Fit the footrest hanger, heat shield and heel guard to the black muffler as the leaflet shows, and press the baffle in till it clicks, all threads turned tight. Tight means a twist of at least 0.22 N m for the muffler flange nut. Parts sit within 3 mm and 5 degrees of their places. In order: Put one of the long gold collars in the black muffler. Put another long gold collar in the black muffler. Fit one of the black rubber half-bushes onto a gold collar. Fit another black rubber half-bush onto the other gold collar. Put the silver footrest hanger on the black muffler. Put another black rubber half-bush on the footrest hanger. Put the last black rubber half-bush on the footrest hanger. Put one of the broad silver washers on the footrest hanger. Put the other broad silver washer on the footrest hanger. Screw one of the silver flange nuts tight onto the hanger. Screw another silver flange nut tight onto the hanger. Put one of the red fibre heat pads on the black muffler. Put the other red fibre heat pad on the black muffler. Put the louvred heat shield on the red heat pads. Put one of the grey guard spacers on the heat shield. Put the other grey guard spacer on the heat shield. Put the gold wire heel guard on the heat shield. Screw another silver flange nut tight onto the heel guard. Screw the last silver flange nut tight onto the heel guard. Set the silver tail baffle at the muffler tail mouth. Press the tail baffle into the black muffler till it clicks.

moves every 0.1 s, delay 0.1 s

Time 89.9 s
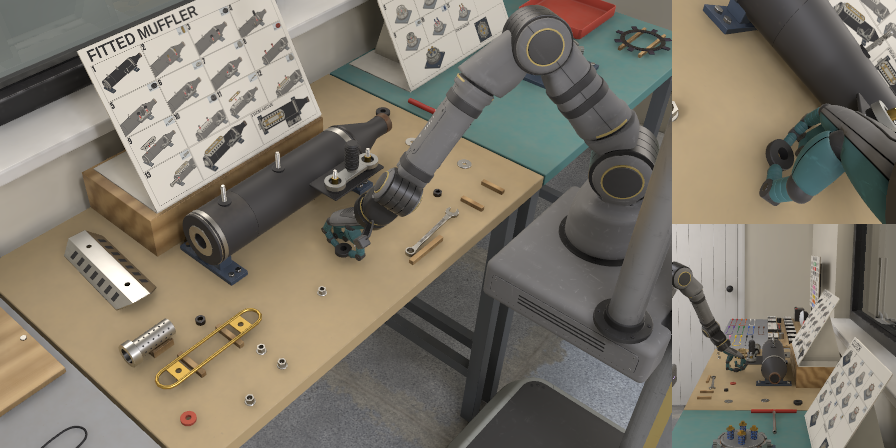C541 R503750519500600500427500568016t514518591i514557591m505538555e574646521

R497451519
R496444525i501495498m500500499
R496443527
R495447530t500502499m500500499
R495456533
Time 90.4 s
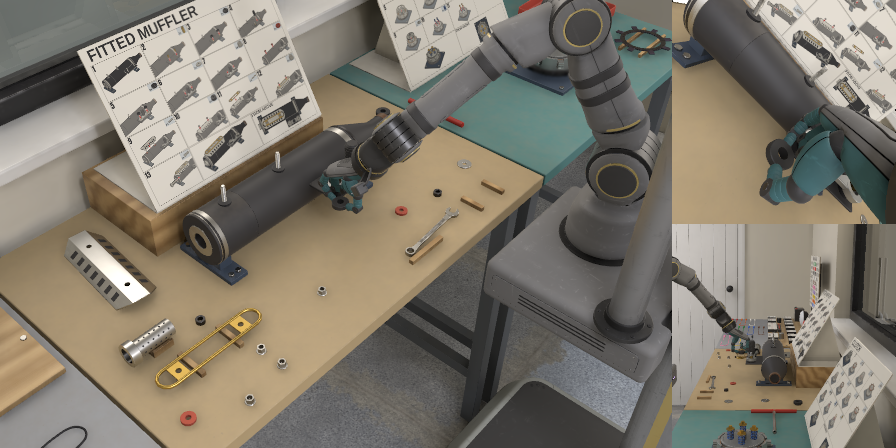C541 R502727528500600500427500568016t514519591i515556591m505538554e587638521

R494472534m500500499
R495487532
R497497521
R499499511t500502499
hold
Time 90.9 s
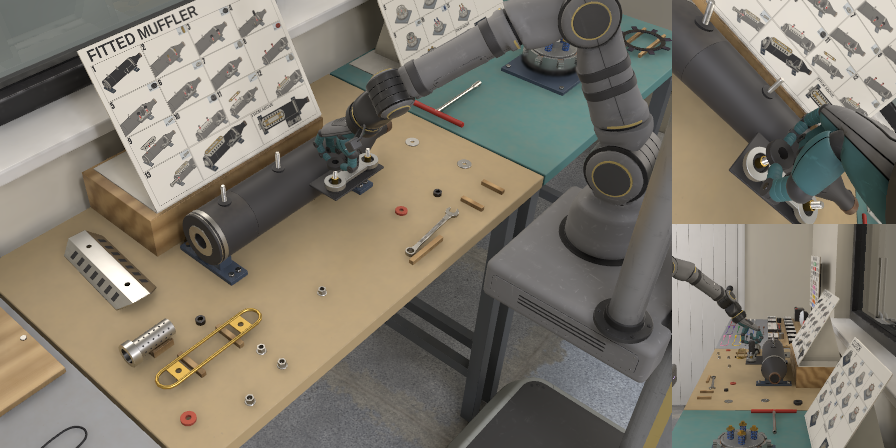C541 R500718540500600500427500568016t514519591i515556591m505538553e591636524

hold
Rt500503498i501495498
R500500501i501494498
R500501501t499503499
R500502501
R500504501
